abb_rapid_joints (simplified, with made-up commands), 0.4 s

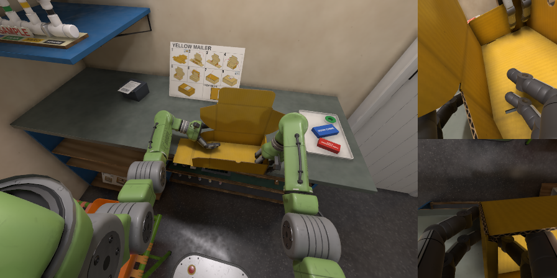R joints -6 -4 74 37 61 -138 -33, 535 -111 824, -2 14 -99, -8 99 14, 5, tips 19 -16 148, 18 6 140, -18 6 142, -18 -15 148. L joints 15 27 27 33 110 -119 8, 626 104 843, 12 -94 -33, -91 4 -41, 49, tips 18 33 147, 18 -33 147, -18 -33 147, -18 34 147. Torso joints 618. Base. Head 14 50. Camera 106 20 1461, 62 15 -77, 24 -97 0
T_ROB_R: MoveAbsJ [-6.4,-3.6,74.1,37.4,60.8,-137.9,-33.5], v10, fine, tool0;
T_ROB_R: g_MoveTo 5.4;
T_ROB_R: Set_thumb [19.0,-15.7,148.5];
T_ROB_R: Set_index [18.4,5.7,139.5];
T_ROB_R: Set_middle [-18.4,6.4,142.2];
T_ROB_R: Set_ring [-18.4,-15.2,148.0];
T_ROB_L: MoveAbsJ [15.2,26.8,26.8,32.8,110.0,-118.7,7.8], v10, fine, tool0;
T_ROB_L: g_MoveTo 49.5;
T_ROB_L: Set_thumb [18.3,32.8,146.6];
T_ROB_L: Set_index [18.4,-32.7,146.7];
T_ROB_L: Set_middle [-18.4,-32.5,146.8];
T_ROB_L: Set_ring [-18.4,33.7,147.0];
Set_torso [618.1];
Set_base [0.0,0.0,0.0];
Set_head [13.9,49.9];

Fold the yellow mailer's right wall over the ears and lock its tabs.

T_ROB_R: MoveAbsJ [1.8,-3.9,74.0,34.9,74.3,-135.7,-40.0], v100, fine, tool0;
T_ROB_R: g_MoveTo 0.0;
T_ROB_R: Set_thumb [18.7,-8.6,146.3];
T_ROB_R: Set_index [18.4,-7.7,132.8];
T_ROB_R: Set_middle [-18.4,-3.3,137.7];
T_ROB_R: Set_ring [-18.4,-8.9,146.4];
T_ROB_L: MoveAbsJ [15.1,27.0,25.8,32.6,109.7,-118.5,6.0], v20, fine, tool0;
T_ROB_L: g_MoveTo 34.4;
T_ROB_L: Set_thumb [18.3,32.9,146.6];
T_ROB_L: Set_index [18.4,-25.7,144.7];
T_ROB_L: Set_middle [-18.4,-32.2,146.9];
T_ROB_L: Set_ring [-18.4,36.9,147.7];
Set_base [-0.1,0.0,0.0];
Set_head [13.8,49.8];
